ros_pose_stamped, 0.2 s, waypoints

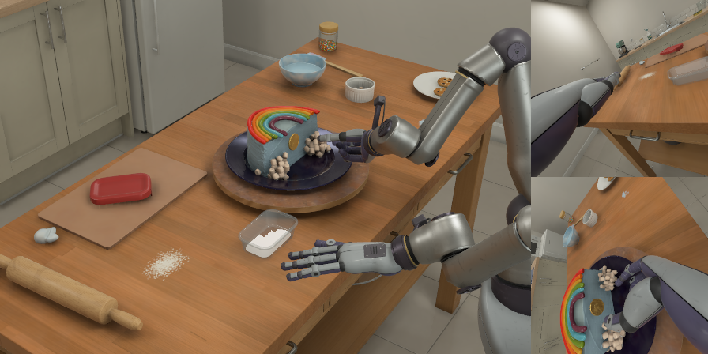R 450 -457 1033, 85 -46 -26, -51 -57 -64, 34, tips 17 12 137, 26 90 139, 6 36 99, -11 31 88. L 481 33 999, 35 -14 -93, -93 4 -36, 34, tips 61 -114 82, 33 -159 106, 5 -171 110, -22 -160 106. Camera 651 1156 1985, -2 -84 -55, -100 2 0
right_pose: {position: {x: 0.4497, y: -0.4574, z: 1.0330}, orientation: {x: -0.651, y: 0.457, z: -0.603, w: 0.068}}
right_gripper: {position: 0.0343}
right_thumb: {thumb_x: 0.0168, thumb_y: 0.0124, thumb_z: 0.1373}
right_index: {index_x: 0.0260, index_y: 0.0901, index_z: 0.1385}
right_middle: {middle_x: 0.0055, middle_y: 0.0363, middle_z: 0.0989}
right_ring: {ring_x: -0.0109, ring_y: 0.0307, ring_z: 0.0881}
left_pose: {position: {x: 0.4811, y: 0.0331, z: 0.9986}, orientation: {x: -0.672, y: 0.715, z: -0.174, w: 0.079}}
left_gripper: {position: 0.0339}
left_thumb: {thumb_x: 0.0610, thumb_y: -0.1143, thumb_z: 0.0815}
left_index: {index_x: 0.0335, index_y: -0.1587, index_z: 0.1058}
left_middle: {middle_x: 0.0055, middle_y: -0.1706, middle_z: 0.1105}
left_ring: {ring_x: -0.0223, ring_y: -0.1604, ring_z: 0.1057}

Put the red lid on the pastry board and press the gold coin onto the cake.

right_pose: {position: {x: 0.4304, y: -0.4430, z: 1.0550}, orientation: {x: -0.651, y: 0.457, z: -0.603, w: 0.067}}
right_gripper: {position: 0.0571}
right_thumb: {thumb_x: 0.0168, thumb_y: -0.0046, thumb_z: 0.1373}
right_index: {index_x: 0.0280, index_y: 0.1071, index_z: 0.1385}
right_middle: {middle_x: 0.0055, middle_y: 0.0364, middle_z: 0.0990}
right_ring: {ring_x: -0.0110, ring_y: 0.0310, ring_z: 0.0881}
left_pose: {position: {x: 0.4809, y: 0.0331, z: 0.9989}, orientation: {x: -0.672, y: 0.715, z: -0.174, w: 0.080}}
left_gripper: {position: 0.0340}
left_thumb: {thumb_x: 0.0605, thumb_y: -0.1143, thumb_z: 0.0816}
left_index: {index_x: 0.0339, index_y: -0.1585, index_z: 0.1063}
left_middle: {middle_x: 0.0055, middle_y: -0.1706, middle_z: 0.1102}
left_ring: {ring_x: -0.0226, ring_y: -0.1604, ring_z: 0.1057}
